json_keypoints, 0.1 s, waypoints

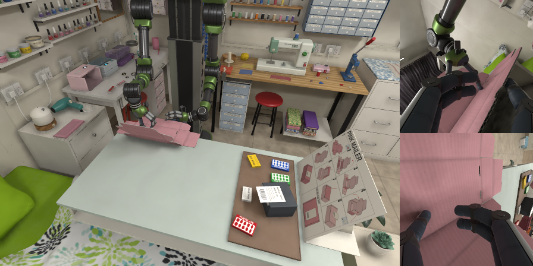R 572 -11 374, 6 66 -74, 6 74 67, 43, tips 0 -69 146, 12 -8 133, -12 -8 133. L 443 21 366, 57 -72 39, -18 -57 -80, 46, tips 0 71 145, 12 8 133, -12 9 133. Base. Camera 1514 446 1156, -76 -15 -63, -21 98 2
{"right": {"points": [564.9, -90.5, 463.7, 570.4, -34.2, 353.2, 574.2, 12.8, 395.5], "thumb": [0.0, -68.8, 145.9], "index": [11.5, -8.4, 132.8], "middle": [-11.5, -8.4, 132.8]}, "left": {"points": [373.9, 107.5, 319.5, 436.6, 1.9, 339.8, 448.7, 39.7, 392.3], "thumb": [0.0, 71.1, 144.6], "index": [11.5, 7.6, 133.5], "middle": [-11.5, 8.6, 132.8]}, "base": [0.0, 0.0, 0.000]}

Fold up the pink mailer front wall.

{"right": {"points": [564.1, -95.3, 448.6, 568.0, -43.7, 331.8, 573.4, 19.3, 392.8], "thumb": [0.0, -91.8, 133.9], "index": [11.5, -8.8, 132.9], "middle": [-11.5, -8.8, 132.9]}, "left": {"points": [384.3, 104.4, 369.4, 451.7, 2.5, 383.5, 463.6, 30.9, 428.1], "thumb": [0.0, 63.3, 146.7], "index": [11.5, 7.1, 133.4], "middle": [-11.5, 8.6, 132.4]}, "base": [-0.2, -0.1, -0.001]}
